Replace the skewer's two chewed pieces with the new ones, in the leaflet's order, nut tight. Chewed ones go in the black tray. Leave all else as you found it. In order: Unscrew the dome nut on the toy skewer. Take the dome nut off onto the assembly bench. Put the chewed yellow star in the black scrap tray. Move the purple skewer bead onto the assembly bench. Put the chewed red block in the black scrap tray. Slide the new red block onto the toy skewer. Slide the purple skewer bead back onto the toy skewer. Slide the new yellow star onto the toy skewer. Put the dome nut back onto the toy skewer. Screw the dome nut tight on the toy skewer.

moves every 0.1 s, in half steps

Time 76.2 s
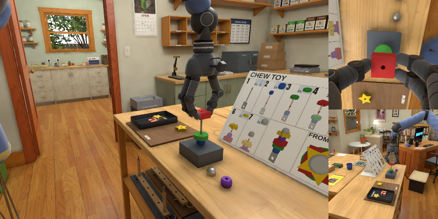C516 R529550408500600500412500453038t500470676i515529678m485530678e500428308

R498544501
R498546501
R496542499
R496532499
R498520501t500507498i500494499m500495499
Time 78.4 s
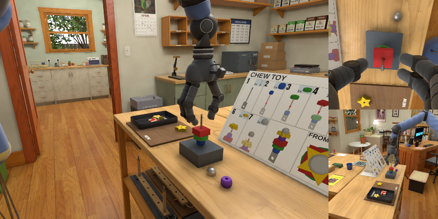C516 R529551408501600500412501453050t500463677i515536678m485536678e501430308

R498436499t500505500
R500444492t500505500i500494500m500495500
R504454478t500504500m500495500e472468491
R510474455t500503499i500497499m500498500e465466479
R517490430t500501500i500499500m500498500e467486458
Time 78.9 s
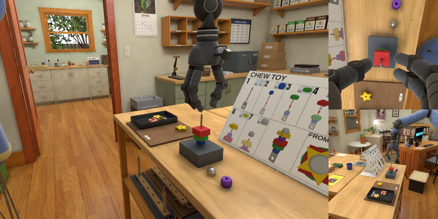C516 R531541402501600500412500453037t500470676i515529678m485530678e493421305

R522506410t500501500
R526520403
R524546412
R520568425
R514588440
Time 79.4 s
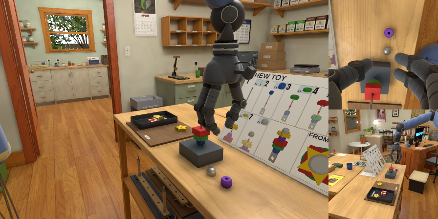C516 R538553380500600501412500453036t500470677i515529678m485529678e488429288

R512592449
R509588454
R507578460
R504560472
R501540487
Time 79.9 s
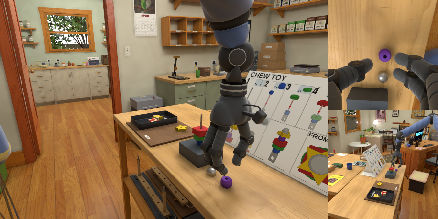C516 R540572370500600500412500453036t500470677i515529678m485529678e491438284

R499516496
hold
R498496499
hold
hold
hold
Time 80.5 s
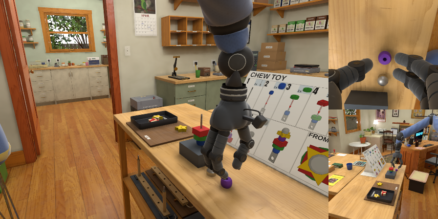C516 R540575370500600500412500453036t500470677i515529678m485529678e492439284

R498510499
R498524499
R496534499
R496536499t500504500i500495500m500496500
R498528499t500505500i500494500
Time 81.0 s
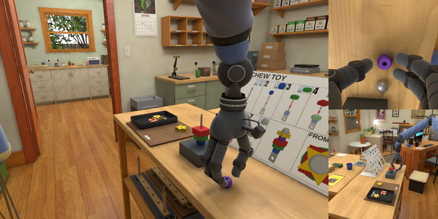C516 R540581370500600500412500453036t500470677i515529678m485529678e494444284

R498516501500500500500t500505500m500496500
R496506501t500505500i500494500m500496500
Rt500505500i500494500m500496500
Rt500505500i500494500m500496500
Rt500505500i500494500m500496500
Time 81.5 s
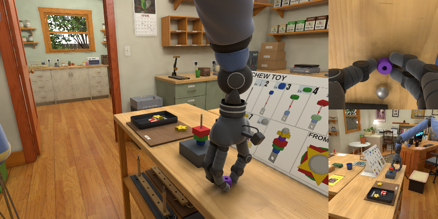C516 R540584370500600500412500453021t500478677i515520679m485522678e495445285

Rt500501499i500498499m500499500
Rt500504498i500496498m500498499
Rt500507497i500494497m500495498
Rt500510497i500492497m500494498
R498492501
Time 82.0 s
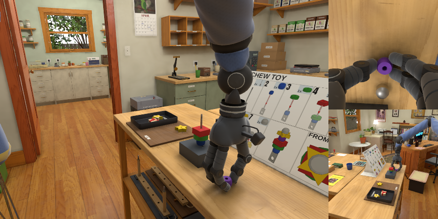C516 R540584370500600500412500453019t500479676i515519678m485521678e495445285

R498478501
R498460501t500508497
R496432501
R495410504
R490396517e478450509
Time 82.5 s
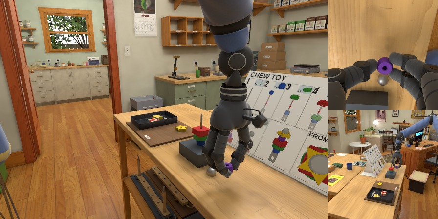C516 R540574370500600500412500453018t500480676i515519678m485521678e491438284

R487394535
R484394546
R484396553
R482404559
R478416569
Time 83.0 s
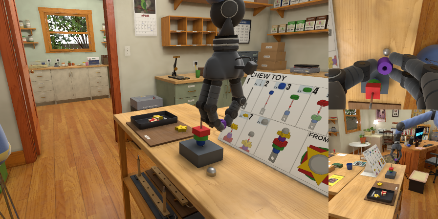C516 R537545382501600500412501453018t500480676i515519678m485521678e487426289

R473444585
R468470599
R468490599e530480577
R470496592
R478496567
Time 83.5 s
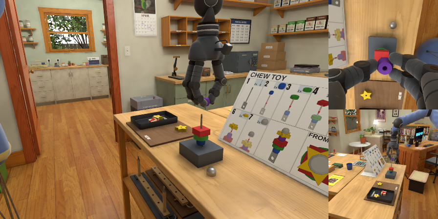C516 R530538406500600499412500453018t500480676i515519678m485521678e492417308

R484498544
R491498519
hold
hold
hold
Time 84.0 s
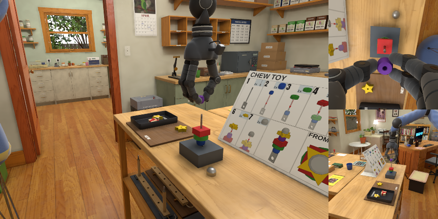C516 R528538412500600500412500453018t500480676i515519678m485521678e494416312

R500508494
R504522486
R506528484
R505524488
R500518494
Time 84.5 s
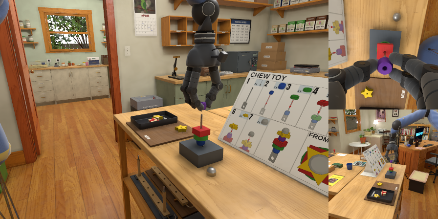C516 R530543409500600500412500453018t500480676i515519678m485521678e495420311

R497514497
R496512499
R496512499
R498520499
R498530499
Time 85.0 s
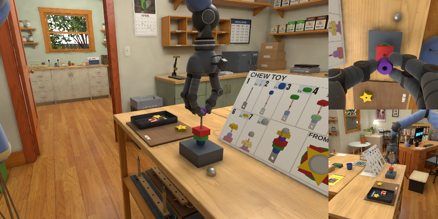C516 R530548409500600500412500453018t500480676i515519678m485521678e497422311

R498540499
R498542501
R496534501
R496520499t500506498i500494499m500496499
R496506499t500502499i500498499m500499499
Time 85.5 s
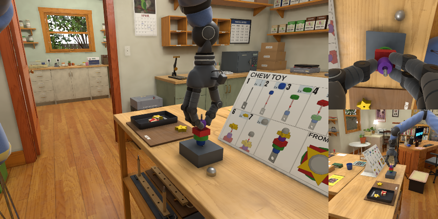C516 R530558409500600500412500453018t500480676i515519678m485521678e501427312

Rt500499500i500501500m500501500
Rt500498500i500502500m500502500
Rt500497500i500503500m500503500
Rt500496500i500504500m500505500
Rt500494500i500507499m500506500
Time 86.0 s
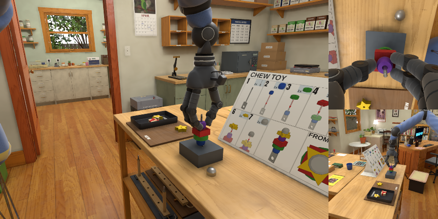C516 R530558409500600500412500453025t500476677i515522679m485524678e501427312

Rm500503500
Ri500504500
Ri500501500
hold
hold
R498480499
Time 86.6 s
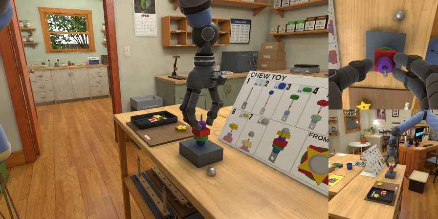C516 R530558409500600500412500453034t500471677i515528678m485528678e501427312

R498462499
R496444499
R496438501t500495500i500504500m500504500
R495436506i500505500m500505500
R495444512
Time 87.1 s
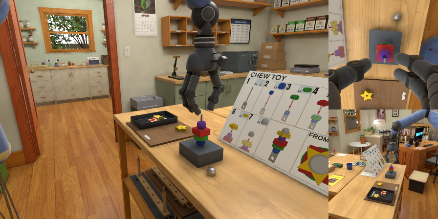C516 R529544409500600500412500453042t500467677i515531678m485531678e496421311

R490464532500496500500
R485484556500490500500
R480498581500484500500
R476506598500480500500
R473522601500476500500
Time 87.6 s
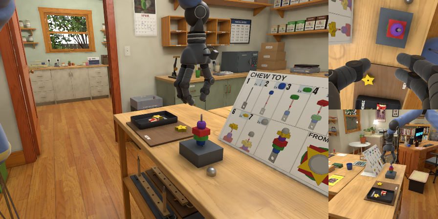C516 R526542425500600499417500444044t500466677i515533678m485533678e497414327

R473538600500472500500
R476554590502470501500
R477564586504470501500
R480570581504472499500
R479570579504472499500e527534592
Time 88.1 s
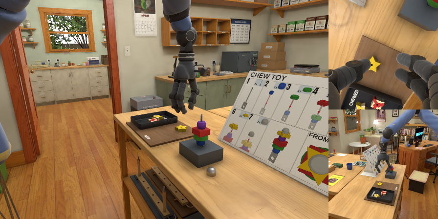C516 R520559451500600499436499423044t500466677i515533678m485533678e502414356

R480566575502474499500e538558572
R483560563502478499500e536560560
R489548541504482499500
R490534524504486499500
R493516506
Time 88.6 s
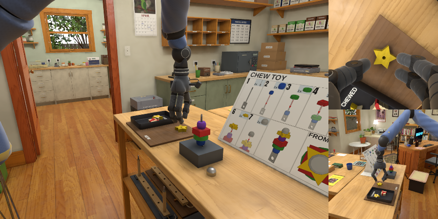C516 R517572464500600499450499413044t500466677i515533678m485533678e508424372

hold
hold
R499510498500498500500
R502524499500496500500
R500536500
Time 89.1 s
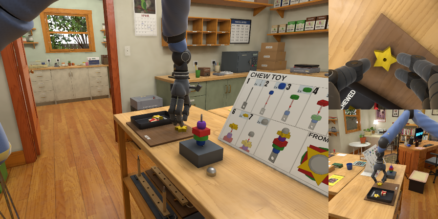C516 R517576464500600500451500413044t500466677i515533678m485533678e509425373

R499536498t500504500i500496500m500496500
R498528499t500505500i500495500
R498516499t500505500i500495500m500496500
Rt500505500i500495500m500496500
R498498499t500505500i500495500m500496500
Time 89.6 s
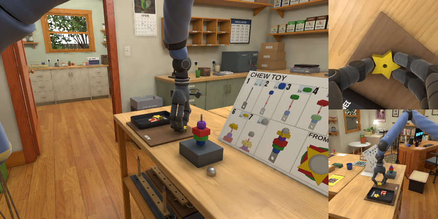C516 R517582464500600500451500413032t500473677i515527678m485528678e510429375

Rt500505500i500495500m500496500
Rt500505500i500495500m500496500
Rt500501500i500499500m500501500
Rt500503499i500498499m500498500
Rt500507497i500495498m500496499
Rt500509497i500493498m500493498
R498494499i500493498m500494498
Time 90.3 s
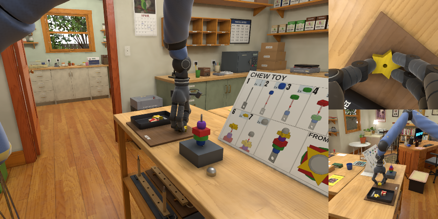C516 R517582463500600500451500413026t500476676i515524678m485525678e510429375

R498482499i500492498m500494498
R498464499
R497440497
R497422488
R500416465500502500500
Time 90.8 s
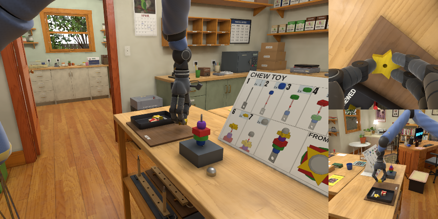C516 R518571463500600500451501413025t500476676i515524678m485524677e508423370

R504422441501504502500
R507428425501508502500e492486407
R507428417498512501500e489490403
R507428417498516499500
R507430415498516501500
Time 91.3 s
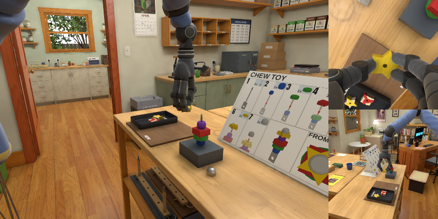C516 R520552444500600502444501417025t500476676i515524678m485524677e503418344

R507438410496516501500
R508450406496516501500
R509468410498516501500
R509484416498514501500
R506496434496512499500
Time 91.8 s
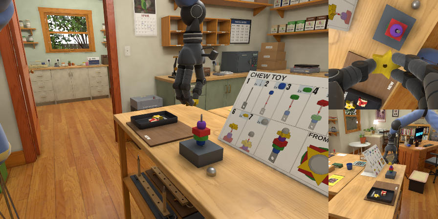C516 R523542421499600502433501425025t500476676i515524678m485524677e499421317

R502498456496508499500
R498498480
R498498494498502501500
R498498499
hold
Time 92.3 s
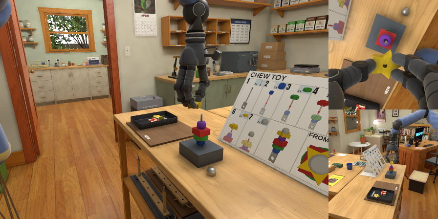C516 R523542415499600500430500428025t500476676i515524678m485524677e498422313

hold
hold
R507498490499500498500
R519502478
R525504472
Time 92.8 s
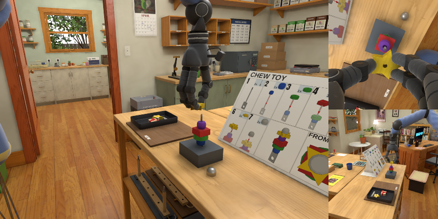C516 R525542413500600500430500428025t500476676i515524678m485524677e498423311

R524506474
R515510481
R506510492
R499512498
R496514499
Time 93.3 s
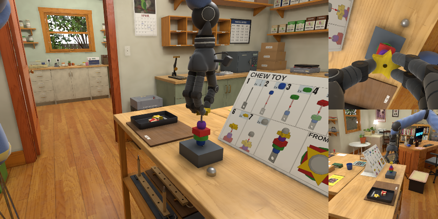C516 R529546409500600500430500428025t500476676i515524678m485524677e498425309

R496520499
R498526499
R498526499
R496520501t500506498i500494498m500496499
Rt500502500i500498500m500499500
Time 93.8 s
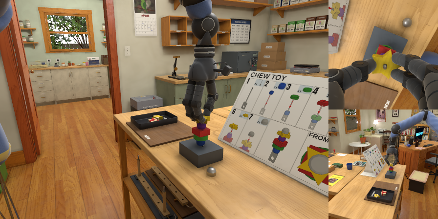C516 R529553409500600500430500428025t500476676i515524678m485524677e501428310

Rt500499500i500501500m500501500
Rt500498500i500502500m500502500
R498496499t500497500i500504500m500504500
Rt500496500i500504500m500505500
Rt500493500i500506500m500507500
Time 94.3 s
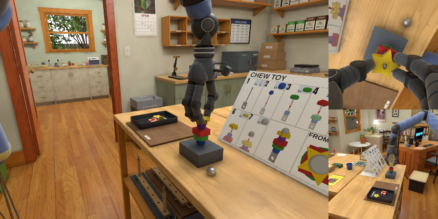C516 R529552409500600500430500428034t500472677i515528678m485529678e501429310

Rm500503500
hold
hold
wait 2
R498482499
R498466499e496498493
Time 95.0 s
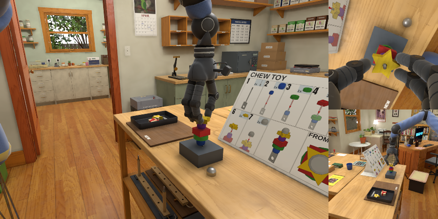C516 R530552409500600500430500428042t500467677i515532678m485531678e500428310

R496450499
R496448495t500503500i500497500m500497500
R501456481500502500500t500503499i500497499m500498500e476470488
R502474464500504500500t500503500i500497500m500498500e467466480
R505488438500508500500t500503499i500498499m500499500e469488457
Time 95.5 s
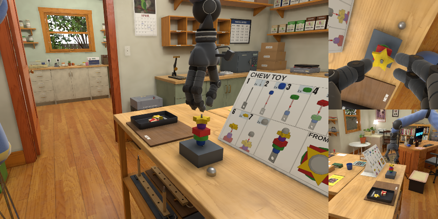C516 R530541405500600500429500429037t500470676i515529678m485529678e494422306

R510498418500510500500t500499500i500501500m500501500
R510510414500514500500t500499500i500499500m500499500
R510524420498516501500
R507548444498516501500
R503570466498516499500
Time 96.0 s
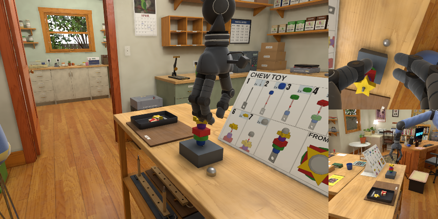C516 R533547386500600501421500438036t500470676i515528678m485528678e489428290

R499588484498518499500
R498596492498518499500i500501500
R496592495499516498500
R497580497499512498500
R497556497500510500500
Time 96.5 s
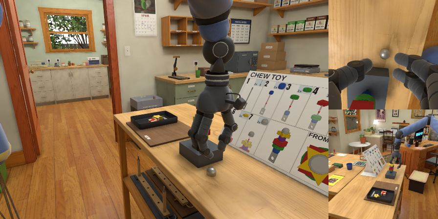C516 R533570383500600500413500450037t500469676i515529678m485528678e497442289

R498536499500508500500
R496514501
R496502501
hold
hold
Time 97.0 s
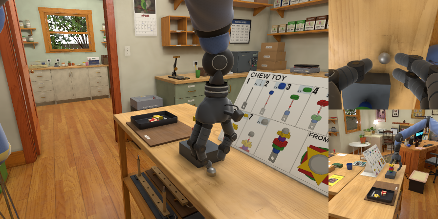C516 R533576383500600500412500453037t500469676i515529678m485528678e499446289

R498510499
R496522499
R496532499
R496534499t500503500i500496500m500497500
R498528499501500498500t500504500m500496500
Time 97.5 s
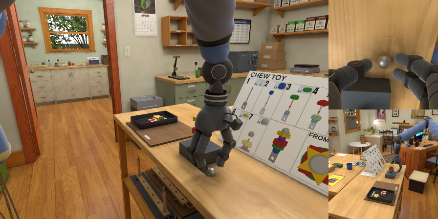C516 R533582383499600500412499453036t500470676i515528678m485528678e501450290

R498516499t500504500i500495500
R496506499t500504500i500495500m500496500
Rt500504500i500496500m500496500
R499498502500500500500t500504500i500496500m500496500
Rt500504500i500496500m500496500
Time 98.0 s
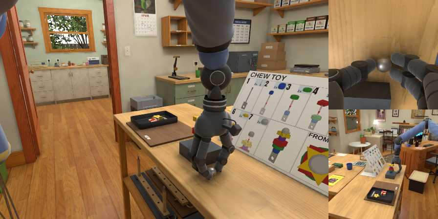C516 R533585383500600500412500453023t500476676i515522678m485522678e501452290

R498498501t500504500i500496500m500496500
Rt500504500i500496500m500496500
Rt500502500i500499500m500499500
Rt500507497i500495498m500496498
Rt500513495i500491497m500492497
Rt500514494i500490496m500490496
R498496499t500514495i500490497m500490497
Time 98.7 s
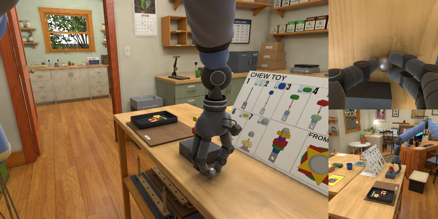C516 R533585383500600500412500453017t500480676i515519678m485519677e501452290

R498480499t500513495
R498460499m500490497
R496432501i500489496
R496412501500498500500
R496410501500490500500
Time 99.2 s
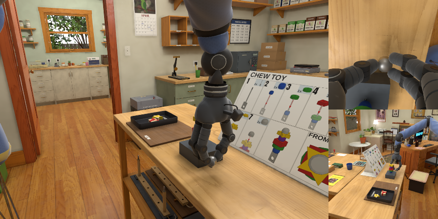C516 R533573383501600500412501453016t500480676i515519678m485519678e497444289

R496422501500478500500
R497432503498460501500
R497436505498444501500
R497438505498430501500
R495438506501422502500e474448510
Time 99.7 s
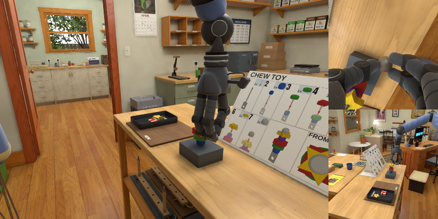C516 R533555384501600500437500422016t500480676i515519678m485519678e491431290

R493442506501412502500
R493446510500404500500
R491458519500402500500
R489466526500400500500
R487478535500398500500
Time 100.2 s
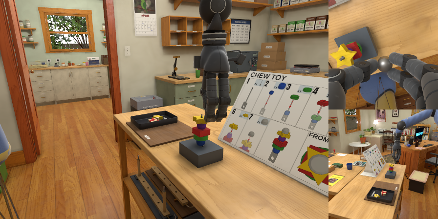C516 R531544387500600500508500400016t500480676i515519678m485519678e485417295

R485484542500400500500
R483492542500406500500
R484496540501412502500
R487496533501422502500
R489498526500434500500
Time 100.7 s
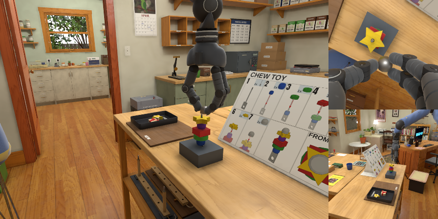C516 R528542398499600500581500441016t500480676i515519678m485519678e485410307

R489496520502448499500
R492496515502462499500
R496496507502480499500
hold
hold
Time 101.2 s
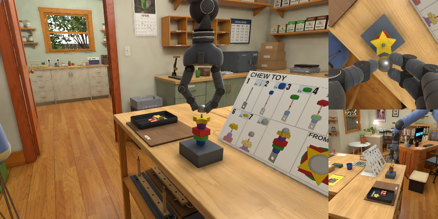C516 R527542402500600500596500473016t500480676i515519678m485519678e485407310

R496496499500500500500
R496496501
R498498513
R501502527
R504506534
